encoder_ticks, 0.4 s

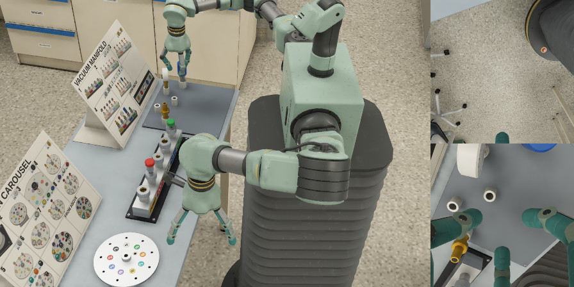R joints 86 76 -90 95 -123 104 -3, 434 -494 1014, 0 2 -100, -98 17 0, 45, tips 0 -31 146, 26 15 146, -26 15 147. L joints -9 126 10 130 -84 80 -72, 326 358 1162, 0 0 -100, 0 -100 0, 142, tips 0 82 147, 71 -41 147, -71 -41 147. Torso joints 454. Base. Camera 298 1178 2190, 0 -73 -68, -100 -1 1
3027,2909,1024,3133,650,3226,2018,45,0,-31,146,26,15,146,-26,15,147,1943,3483,2167,3522,1090,2956,1224,142,0,82,147,71,-41,147,-71,-41,147,454,0,0,2048

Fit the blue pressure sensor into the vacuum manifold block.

3007,2932,1033,2962,657,3213,2015,45,0,-31,146,26,15,146,-26,16,146,1943,3484,2168,3521,1090,2956,1224,142,0,82,147,71,-41,147,-71,-41,147,454,0,0,2048
